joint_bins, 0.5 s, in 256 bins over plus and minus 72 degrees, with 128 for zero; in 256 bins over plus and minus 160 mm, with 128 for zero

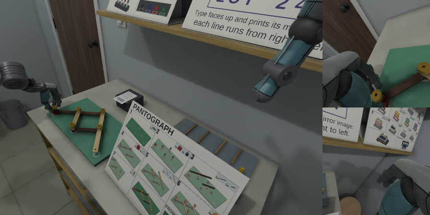R joints 149 38 -81 117 -92 115 -78, 590 -99 521, 0 -1 -100, 87 -50 0, 119, tips 21 -14 152, 30 130 154, 6 130 155. L joints 119 129 -108 122 47 -55 63, 309 762 67, 1 -1 -100, -58 -81 0, 28, tips 21 -34 153, 34 -83 155, 9 -82 154. Torso joints 434. Base. Camera 334 -136 609, 48 66 -58, 83 -56 6

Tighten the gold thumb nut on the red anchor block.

128 128 128 128 128 128 128 255 128 128 128 128 128 128 128 128 128 137 117 123 129 121 85 181 61 128 128 128 128 128 128 128 128 128 128 128 128 128
